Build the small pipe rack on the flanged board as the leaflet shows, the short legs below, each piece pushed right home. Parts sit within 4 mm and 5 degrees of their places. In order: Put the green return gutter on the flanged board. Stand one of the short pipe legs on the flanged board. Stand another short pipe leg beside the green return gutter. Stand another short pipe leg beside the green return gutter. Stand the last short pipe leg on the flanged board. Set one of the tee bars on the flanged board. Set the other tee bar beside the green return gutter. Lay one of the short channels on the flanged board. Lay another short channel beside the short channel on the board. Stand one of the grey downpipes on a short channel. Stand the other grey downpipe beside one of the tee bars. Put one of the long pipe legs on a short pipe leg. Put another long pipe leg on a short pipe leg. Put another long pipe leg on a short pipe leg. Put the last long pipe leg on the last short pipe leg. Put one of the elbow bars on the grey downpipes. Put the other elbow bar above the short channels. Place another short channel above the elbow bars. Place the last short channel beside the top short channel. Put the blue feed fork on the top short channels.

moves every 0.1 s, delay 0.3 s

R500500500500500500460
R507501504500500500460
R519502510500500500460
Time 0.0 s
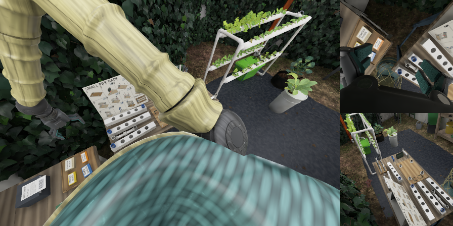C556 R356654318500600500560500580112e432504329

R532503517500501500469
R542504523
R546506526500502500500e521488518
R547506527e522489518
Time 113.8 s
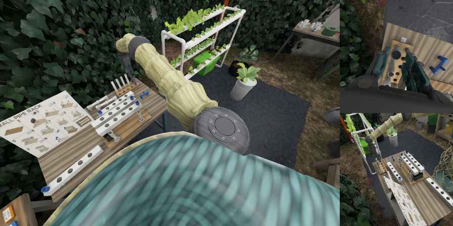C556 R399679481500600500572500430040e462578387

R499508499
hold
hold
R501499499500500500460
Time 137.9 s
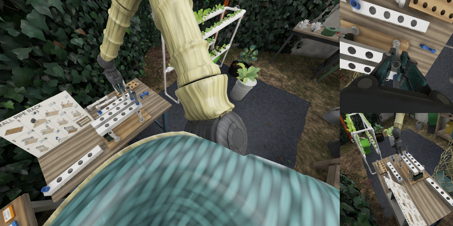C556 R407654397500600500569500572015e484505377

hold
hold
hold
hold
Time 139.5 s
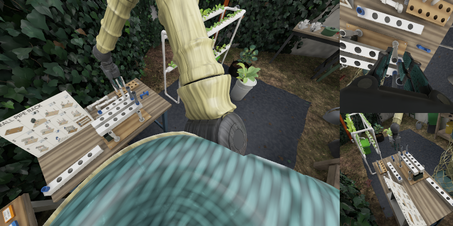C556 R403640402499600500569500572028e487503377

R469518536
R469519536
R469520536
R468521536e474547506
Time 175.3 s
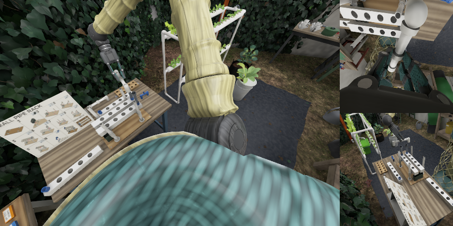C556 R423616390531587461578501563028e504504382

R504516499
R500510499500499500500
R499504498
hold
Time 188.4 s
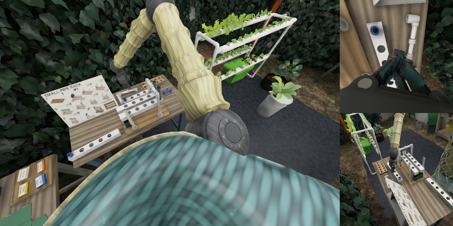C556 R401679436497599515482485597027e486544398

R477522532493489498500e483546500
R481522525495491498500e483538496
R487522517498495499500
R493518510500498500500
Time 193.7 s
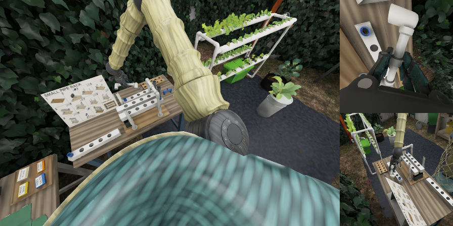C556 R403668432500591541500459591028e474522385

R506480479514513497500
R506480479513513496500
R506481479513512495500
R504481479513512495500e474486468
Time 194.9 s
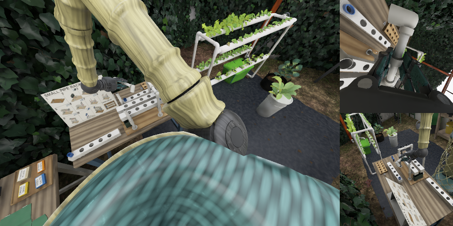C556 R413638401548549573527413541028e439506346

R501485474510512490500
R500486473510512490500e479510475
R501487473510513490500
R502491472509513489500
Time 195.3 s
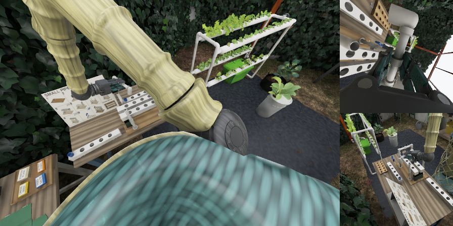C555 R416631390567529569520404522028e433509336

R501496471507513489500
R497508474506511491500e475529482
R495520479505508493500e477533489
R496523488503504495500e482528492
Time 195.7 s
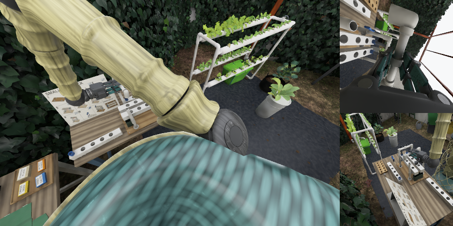C555 R417626379580511559509401507028e426515329

R498519495
R501511500
R503506501
hold
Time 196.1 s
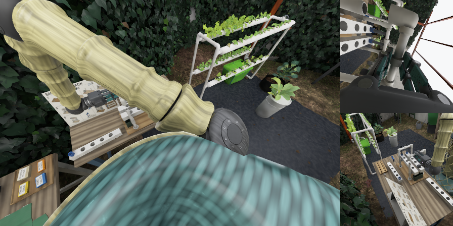C555 R416633371586500552500400500028e420526327

hold
hold
hold
hold
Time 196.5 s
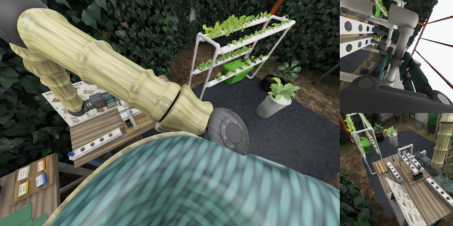C555 R416635371586501552500400501028e419527327

hold
hold
R502501501
hold
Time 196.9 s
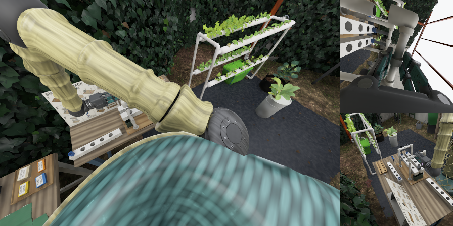C555 R416635371586501552500400501028e419527328

hold
hold
hold
R501511500
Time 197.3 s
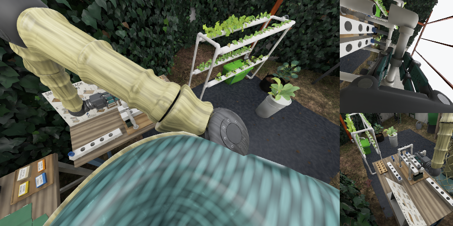C555 R417635371586501552500400501028e419527328

R502521498499500500500
R502523499499500500500e493517499
R501520500
R501520501
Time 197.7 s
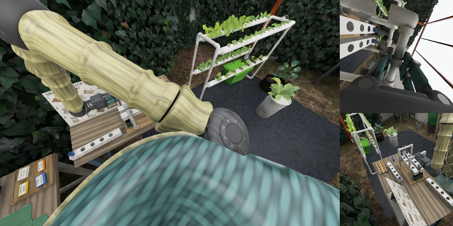C555 R417640370586501551500400501028e418530328

R501520501
R500513501
hold
hold
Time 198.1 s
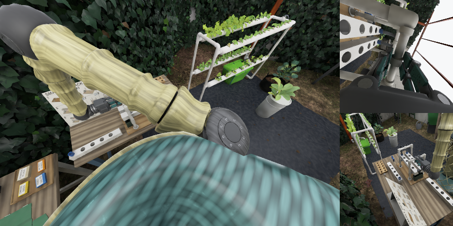C555 R417647370586501551500400501028e416537329

hold
R501503501
R500502501499500501510
hold
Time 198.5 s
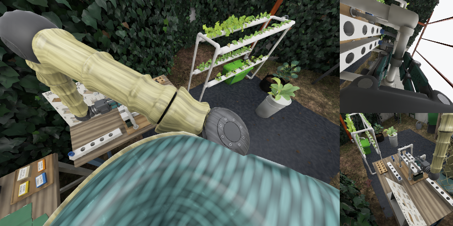C555 R417647371586500551500400501028e416537329

hold
hold
hold
hold
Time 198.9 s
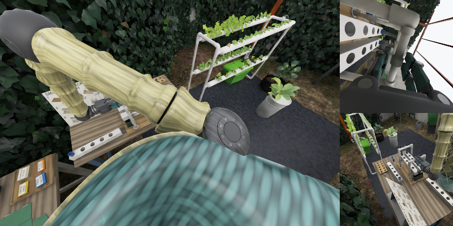C555 R417648370586501551501400502038e416537329

R501501501
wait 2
R489501493e494505490
R478501485e492506485
R475502481498495504500e492499479
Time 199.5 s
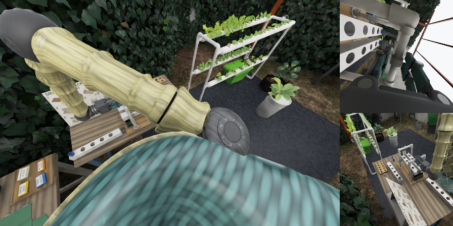C555 R417647370586502551501400502038e416537329

R478503482495491507500e495489478
R483506484493488509500e498484481
R487509487492487510518e501483487
R487511488491487510500e507485503
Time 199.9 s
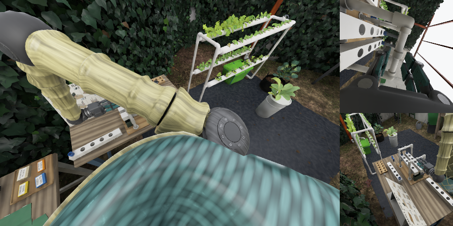C555 R406648362580510559507401507038e415535324

R487511488491487510500e509487510
R488510489490487510500e507486503
R488510488490486509500e505486496
R488510487489486508500
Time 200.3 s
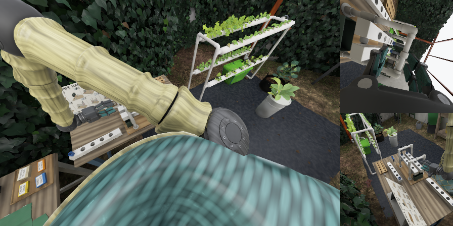C555 R400652356564530571519404522056e418528326

R488510488489487507500
R488510490489487507500
R489511490488487507500
R489510489488487506500e507491506
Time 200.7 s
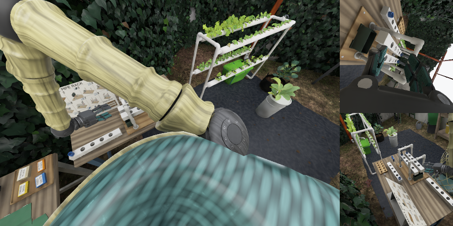C555 R395655351547546576523411539056e421521327

R489509489488486505500e508492509
R489510489487486504500
R489511489487487504500
R489510489487487503500e506494504
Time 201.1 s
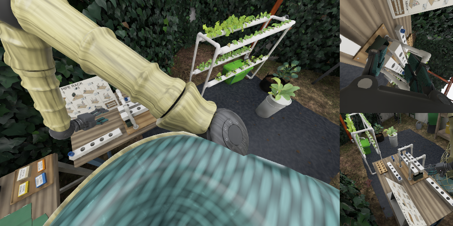C555 R390659345527562574520422559056e426517331

R490510489487486503500e505493502
R489510488487486502500
R489510488486487501500
R489510489486487501500
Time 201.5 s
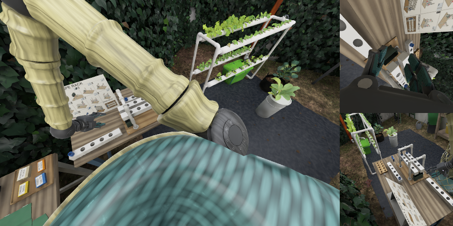C555 R384664339507578562508437578056e430514336

R489510489486486500500
R489511488487486499500
R489511488487487499500e506514520
R489512488487487498500e506517521
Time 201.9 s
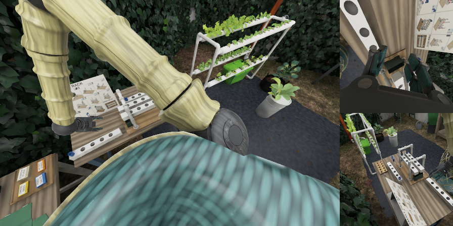C555 R380667334497588547493453588056e435514344

R489512488487487497500e504519519
R489513487487487497500
R489514486487486496500
R488516486487486495500
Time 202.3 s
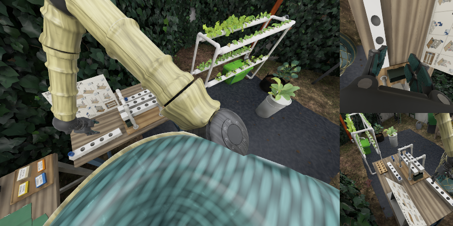C555 R374672328493596529474470592056e440520355

R487517486488487495500
R488520487489488495500e493539512
R490521488491490496500e491539508
R494520492494494497500
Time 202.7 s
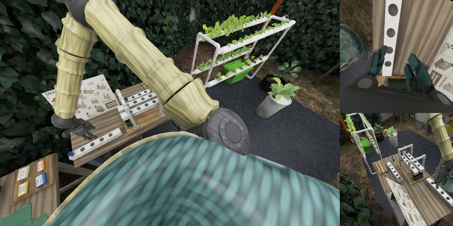C555 R368679320497600507451492587056e441533364

R498516497
R500511500
R501506501
R501503502
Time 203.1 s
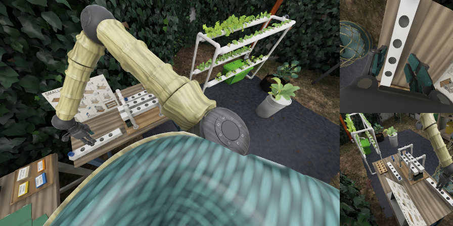C555 R366686317501600500445501583056e440545368

hold
R501501501500499500500
hold
hold
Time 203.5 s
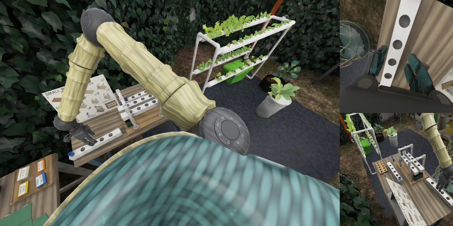C555 R366687318500600500445501584056e439546368

hold
hold
R501513499
R501525497e485516489
R501531498e485522490
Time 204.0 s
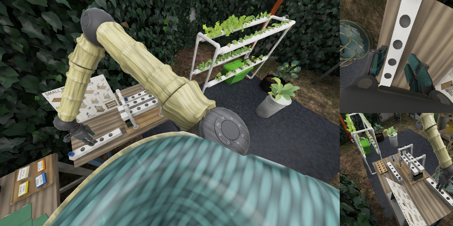C555 R366687317500600500444500583056e439546368

R500530500e486520490
R501526501500501501500e487518490
R501521501e489514491
R501512501e491509492
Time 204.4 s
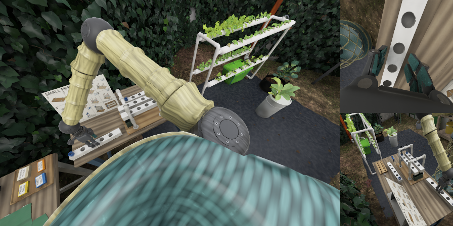C555 R366700316501600500444501583056e436554366

hold
hold
R501501500500500500460
R501501500500500500460
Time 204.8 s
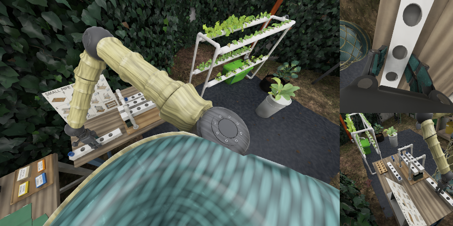C555 R366704317500600500445500584056e434558365

R500501501500500500460
R500501501500500500460
R500501501500500500490
R501501501500500500490
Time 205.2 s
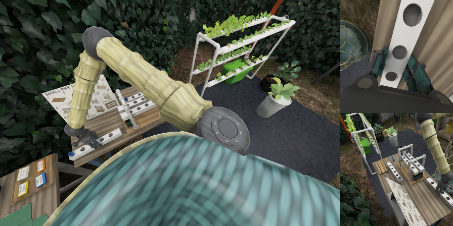C555 R366704316500600500445500584046e434558365

R501501501500500500490
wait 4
R500488501
R501472501e502481498
R501458501e507472500
R502450502e510468501
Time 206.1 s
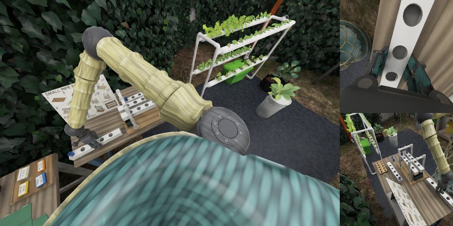C555 R366703316500600500445500584046e434556365

R503447503
R504447504
R505448506e515467501
R506447506e518470503
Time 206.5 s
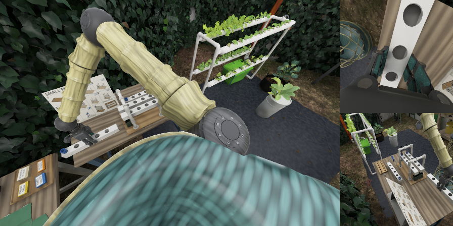C555 R367682317500600500445500583046e441541368

R509447507e519470502
R511448509e520470501
R513450511e522471501
R515451513e524472502
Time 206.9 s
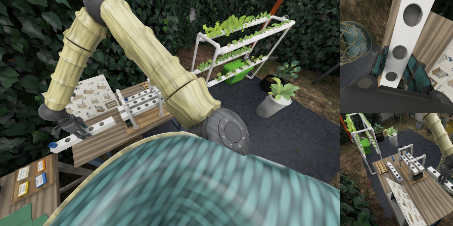C555 R369658319500600500445500583046e452527372

R518452516e527473503
R523455519e530475504
R527460522e534479506
R531464525500501499500e536482507
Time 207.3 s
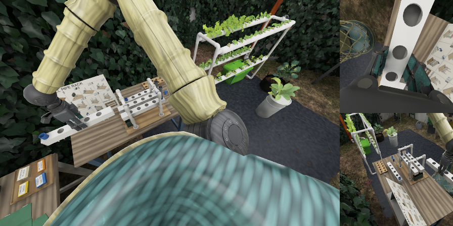C555 R376637324500600500445500583046e467515376

R535471528500501499500e539485509
R539478531e541489510
R541486533499501500500e542494511
R542493534e541498511
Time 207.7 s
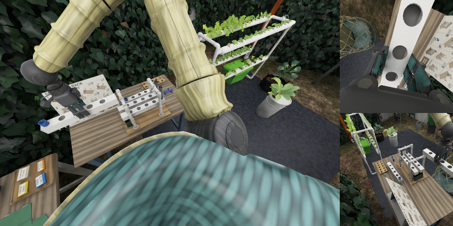C555 R389620334500600500445500584046e488507382

R542500534500501499500e540501510
R541505534e540505510
R539507534501501499500e544508510
R536508533e549510509
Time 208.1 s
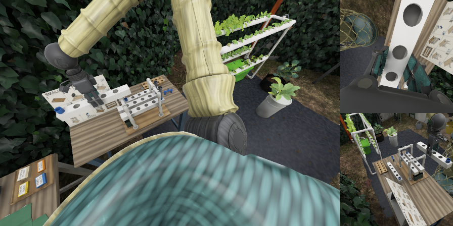C556 R406616347499600499446500584046e508508388

R535509531500501498500e554512508
R537508531e558516508
R540507532500501499500e561519506
R543509534e561523504
